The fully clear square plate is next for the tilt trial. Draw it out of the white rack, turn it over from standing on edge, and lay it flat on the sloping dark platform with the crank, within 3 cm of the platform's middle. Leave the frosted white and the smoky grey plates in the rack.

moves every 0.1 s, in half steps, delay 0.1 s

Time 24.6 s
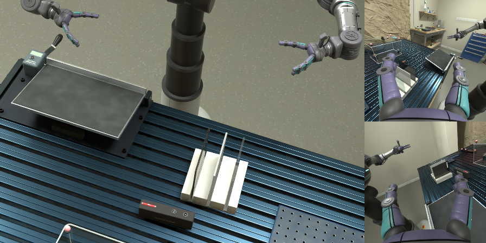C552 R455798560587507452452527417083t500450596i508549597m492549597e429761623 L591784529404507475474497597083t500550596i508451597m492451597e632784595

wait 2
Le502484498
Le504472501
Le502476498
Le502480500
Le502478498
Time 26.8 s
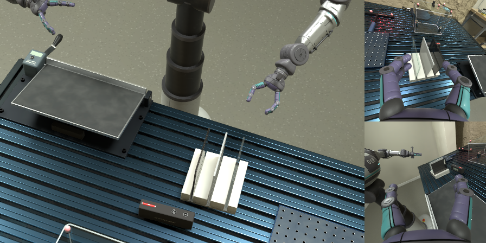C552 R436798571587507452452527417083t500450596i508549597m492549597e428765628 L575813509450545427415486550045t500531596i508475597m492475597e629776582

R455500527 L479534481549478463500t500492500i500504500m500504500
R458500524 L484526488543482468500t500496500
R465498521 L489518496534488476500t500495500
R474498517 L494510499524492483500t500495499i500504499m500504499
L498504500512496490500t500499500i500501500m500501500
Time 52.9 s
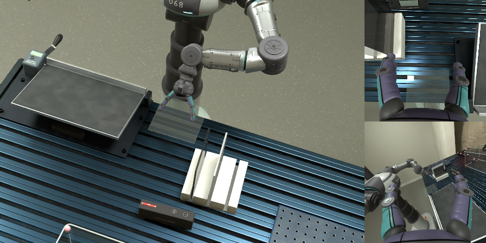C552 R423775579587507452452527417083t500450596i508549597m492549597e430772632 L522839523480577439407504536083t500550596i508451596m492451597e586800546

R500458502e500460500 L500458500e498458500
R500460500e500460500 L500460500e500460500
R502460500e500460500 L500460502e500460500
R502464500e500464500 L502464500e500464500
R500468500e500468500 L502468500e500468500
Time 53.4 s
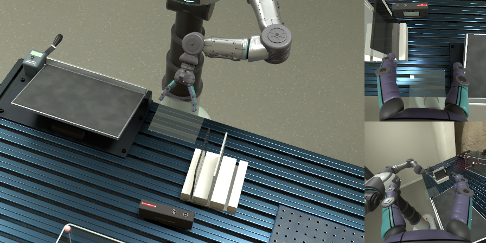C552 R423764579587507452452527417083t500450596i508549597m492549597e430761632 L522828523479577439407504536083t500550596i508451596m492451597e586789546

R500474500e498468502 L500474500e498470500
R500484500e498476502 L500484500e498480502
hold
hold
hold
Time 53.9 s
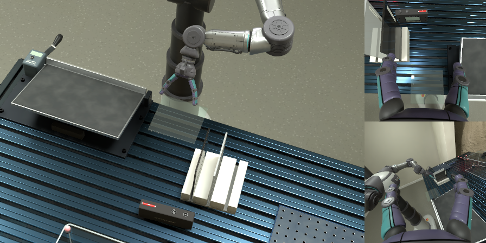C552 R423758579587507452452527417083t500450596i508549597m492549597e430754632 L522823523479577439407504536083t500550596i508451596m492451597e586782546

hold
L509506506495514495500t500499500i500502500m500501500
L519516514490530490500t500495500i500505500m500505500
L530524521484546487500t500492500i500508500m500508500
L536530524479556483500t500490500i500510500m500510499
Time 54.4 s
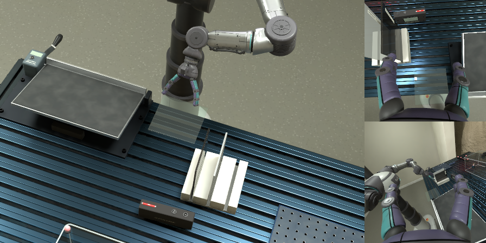C552 R423758579587507452452527417083t500450596i508549597m492549597e430754632 L524824525476575439412509546083t500549596i508453597m492452597e589783547

L539534527475560483500t500489500i500511500m500510499
L539536529473560482500t500491500i500511500m500510500
L541538529471558484500t500493500i500512500m500510500
L541538531468558485500t500495500i500512500m500511500
L540540533466558487500t500495500i500512500m500511500e554518544
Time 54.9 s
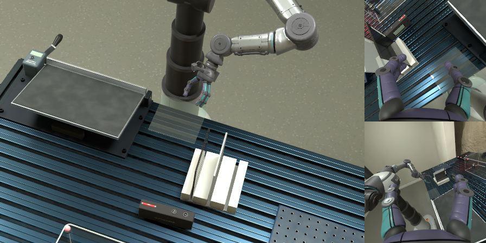C552 R423758579587507452452527417083t500450596i508549597m492549597e430754632 L534834532454566441452537579056t500535596i508469597m492467597e605784554

L542542535464556488500t500494500i500505500m500511500
L543542538461554492500t500492500i500505500m500505500
L541544539458552493500t500492500i500504500m500505500
L539546539458548495500t500492500
L539546539458544495500t500495500
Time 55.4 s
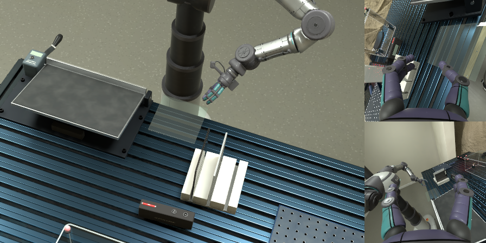C552 R423758579587507452452527417083t500450596i508549597m492549597e430754632 L545846542431553450499568573035t500526597i508479597m492479597e618789566

L537552538456542497500t500498499m500502499
L535558540453544500500t500498500m500500499
L529564537452542504500t500498500
L522568531453538509500m500499500
L514564523461530510500
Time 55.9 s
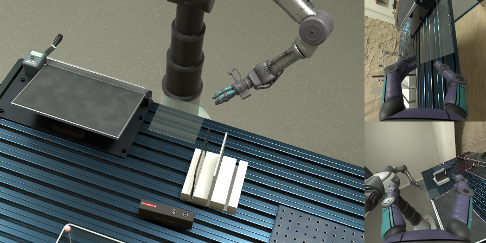C552 R423758579587507452452527417083t500450596i508549597m492549597e430754632 L555861553414535463523592533028t500520596i508481597m492482596e617797570

L505556515470520508500
L502536509479512504500
L502514502
hold
hold
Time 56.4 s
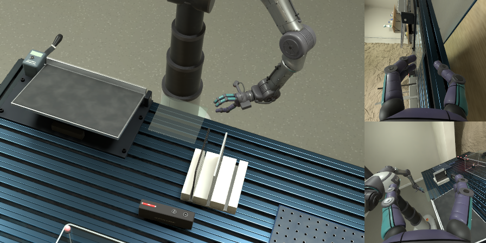C552 R423758579587507452452527417083t500450596i508549597m492549597e430754632 L556873557406521472520598506027t500519596i508481597m492481596e608810570

hold
hold
L477502493500500502500t500497500i500502500m500501501
L456504485t500496500i500504500m500504501
L448504483i500504500
L450502485t500495498i500504499m500503499e480512496
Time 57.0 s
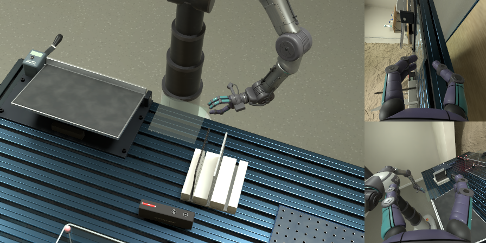C552 R423758579587507452452527417083t500450596i508549597m492549597e430754632 L550874555406521471520598506022t500516596i508484597m492483597e605811569

L464500488t500489496i500508497m500508497
L477498493t500499500i500501500m500502500
L489498496t500503501
Lm500498501
Lt500503501
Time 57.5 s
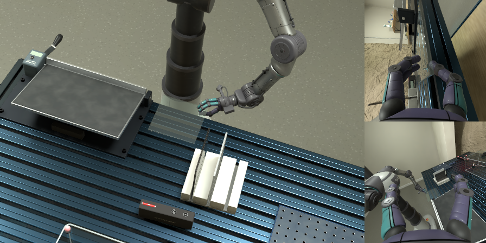C552 R423758579587507452452527417083t500450596i508549597m492549597e430754632 L543874552406521471520598506015t500513595i508487596m492487597e602813568

hold
Lt500499500i500501500m500502500
Lt500495500i500505500m500505500
hold
Lt500495500i500505500m500505500
L500500500t500495500i500505500m500505500
Lt500495500i500505500m500505500
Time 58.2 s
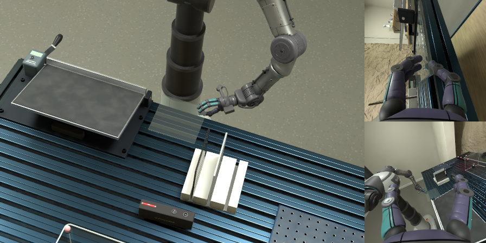C552 R423758579587507452452527417083t500450596i508549597m492549597e430754632 L543874552406521471520598506008t500510596i508491597m492491597e602813568

Lt500495500i500505500m500505500
Lt500499500i500502500m500502500
Lt500489494i500509496m500509496
Lt500479486i500517490m500517490
L500498500t500474478i500522485m500522485
L500486502t500475479i500521486m500521486
L500472502500500498500t500474480i500520487
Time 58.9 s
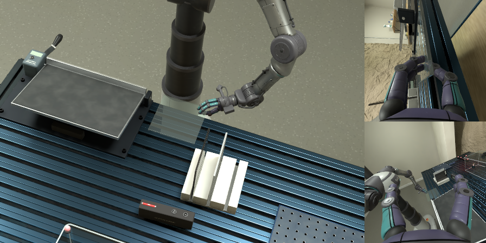C552 R423758579587507452452527417083t500450596i508549597m492549597e430754632 L543873552406521471520598506000t500506596i508495596m492495596e602813568

L498456500501500496500m500520488
L495440497501500494500t500475481
L491426496503500495500
L485416495504500493500
L471408490502498488500i500521487m500522486
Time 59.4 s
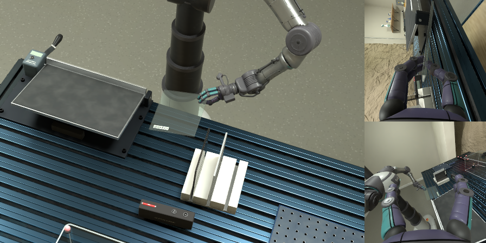C552 R423758579587507452452527417083t500450596i508549597m492549597e430754632 L541858552408525472524597508000t500505595i508495596m492495597e610802566

L463404490503500486500e534456511
L464404488504502489500t500478484i500523485m500523484e523458505
L469406483504502489500e509448488
L470408479504500491500t500480487i500525483m500525483e492438472
L468408475504500493500e485426466
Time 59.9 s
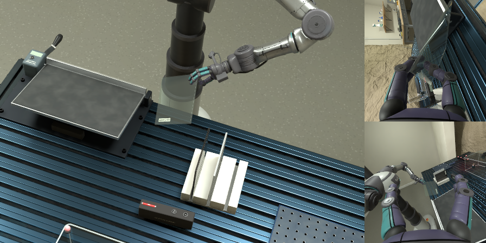C552 R423758579587507452452527417083t500450596i508549597m492549597e430754632 L532832548411537473536593511000t500503593i508493598m492494597e617788566

L458410475502500492500e468422459
Re500498498 L443414478501500494500e446418454
L428426485501498496500e424420452
L414438492499498496500e407430456
L405454503495500495500e393442463
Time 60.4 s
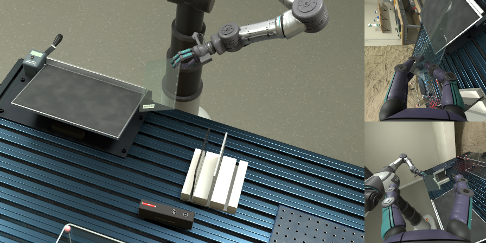C552 R423758579587507452452527417083t500450596i508549597m492549597e430754632 L517810543414543474541590513000t500503594i508493598m492494598e605767554

L399470514493500496500t500481487i500525482m500525482e383456472
L395482521493498496500e377468483
L397490525493498494500e376476497
L396496527493500492500e379480512
L396500527493500492500e383484525
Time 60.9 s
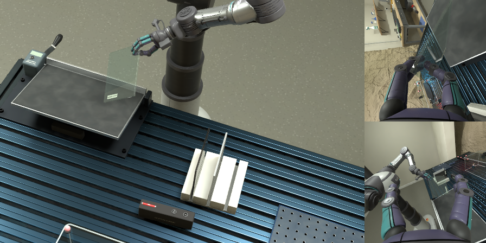C552 R423758579587507452452527417083t500450596i508549597m492549597e430754632 L488804547417546470546588508000t500503594i508494597m492494597e573755548

L396504527494500491500t500481488i500526481m500525481e387492534
L398510528496500491500e393502541
L403514527495500493500e405514546
L409516524495500493500e416522548
L422516521497502495500e432532541
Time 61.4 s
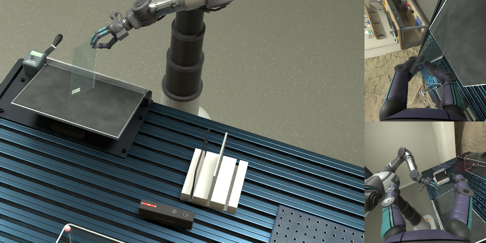C552 R423758579587507452452527417083t500450596i508549597m492549597e430754632 L460807554421552468554584504000t500503594i508494597m492494597e542754557

L439512516497502495500t500482489e450532533
L463508511e471522521
L487502505
hold
hold
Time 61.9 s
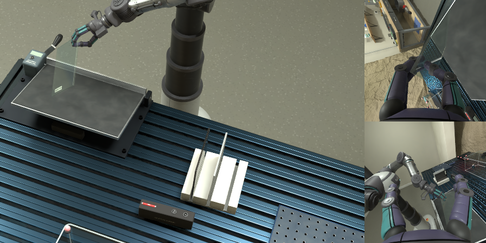C552 R423758579587507452452527417083t500450596i508549597m492549597e430754632 L449810557422554468556583502000t500503594i508494597m492494597e530760565

hold
L502504500
L506528499e505534485
L515556497498500502500e517568469
L531574498497500504500t500483490i500526480m500526480e526578465
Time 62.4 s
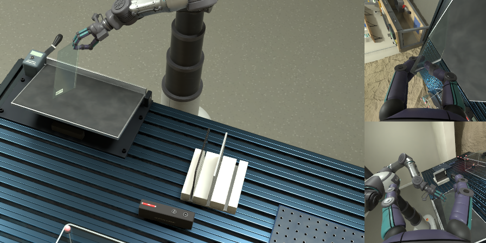C552 R422758579587507452452527417083t500450596i508549597m492549597e430754632 L450815557422554467556583502000t500503594i508494597m492494597e531763564

Re500500500 L547578500e533572468
L549580500499500504500
L547580500499500506500t500478487i500523483m500523483
L539578498t500476484i500521484m500521484
L529574496499502504500
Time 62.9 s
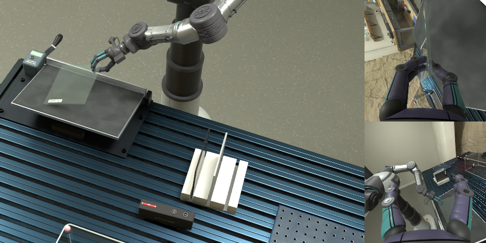C552 R423758579587507452452527417083t500450596i508549597m492549597e430754632 L461837557420550467553585501000t500508597i508497595m492497595e539784556

L519560496t500474482i500519486m500519486
L513544497500500502500
L506524499
hold
hold
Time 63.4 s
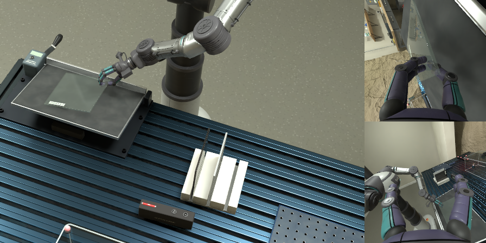C552 R423758579587507452452527417083t500450596i508549597m492549597e430754632 L465849556419548467551586500000t500508597i508497595m492497595e543795557

L502500500500500498500
L502502498t500479488i500515491m500515491
L502508498t500492497i500505498m500506498
L502514498t500501500i500499500m500499500
L502512498
L502508498500500498500i500499500m500499500
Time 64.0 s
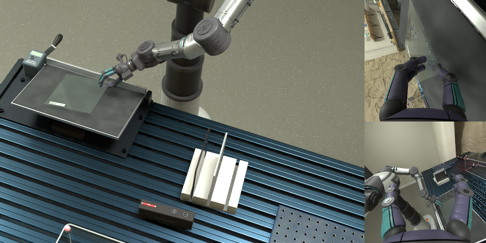C552 R423758579587507452452527417083t500450596i508549597m492549597e430754632 L466851556419548467551586500004t500511598i508496595m492496595e543797558

L502504498501500496500t500500499i500499500m500499500
L500500500504500493500t500502499i500497500m500497500
L496500499504498489500t500506499i500491501m500492501
L494500499503498486500t500509498i500488501m500486501
L494500499504496478500t500512498i500486501m500485501e476474507
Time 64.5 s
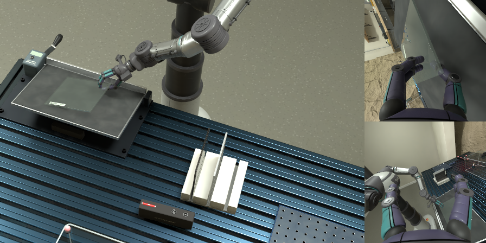C552 R423758579587507452452527417083t500450596i508549597m492549597e430754632 L465852555422554467556583502013t500515597i508491596m492491596e542795558

L494502499508494471500t500514498i500486501m500486501
L495502497511494468500t500516498i500487501m500488501e459464518
L495502497509494467500t500516497i500487500m500489500e463468523
L494504499509494467500t500512498e466478528
L498506500511492468500i500495500e479500522
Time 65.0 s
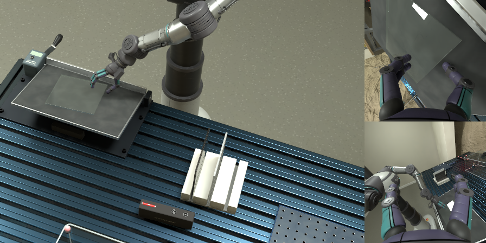C552 R423758579587507452452527417083t500450596i508549597m492549597e430754632 L464853554442575469577563511051t500534594i508472597m492472597e533787562

L502506502510494471500t500507500i500498500e493518515
L507508504509496475500t500505501e498524510
L513506507t500502501e504514499
L517504508501500496500t500501501e513506488
L521504508t500501501e513502484
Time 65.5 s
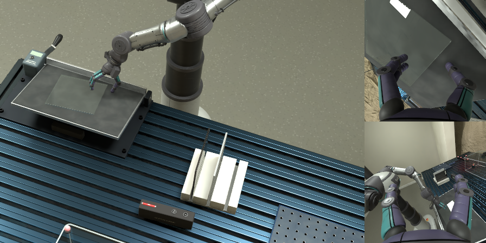C552 R423758579587507452452527417083t500450596i508549597m492549597e430754632 L465855555460587473587546518058t500537594i508469597m492469597e530789565

L522502511t500499501e520500482
L522488513t500500501e521496478
L519470514t500498501
L517442518t500496501
L516418522
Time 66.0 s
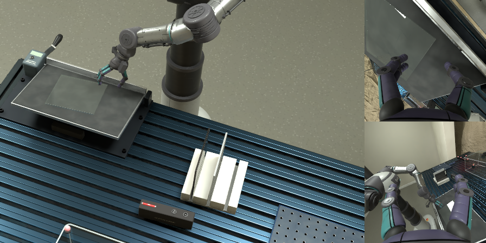C552 R423758579587507452452527417083t500450596i508549597m492549597e430754632 L471850559460587472587546518055t500535596i508469597m492469597e535787560

L516410522
L514418521e513448484
L509442516
L507466508
L504484503
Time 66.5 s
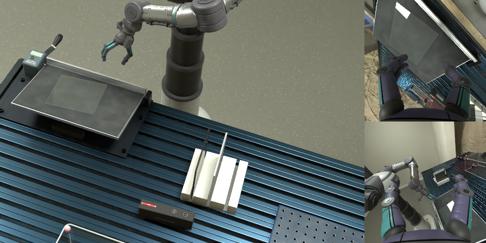C552 R423758579587507452452527417083t500450596i508549597m492549597e430753632 L474830564460587472587546518053t500533596i508469597m492469597e539773556

hold
L500498500
hold
hold
hold
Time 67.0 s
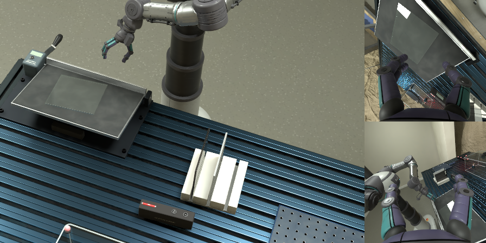C552 R423758579587507452452527417083t500450596i508549597m492549597e430753632 L475829564460587472587546518053t500533597i508469597m492469597e539771555

hold
hold
hold
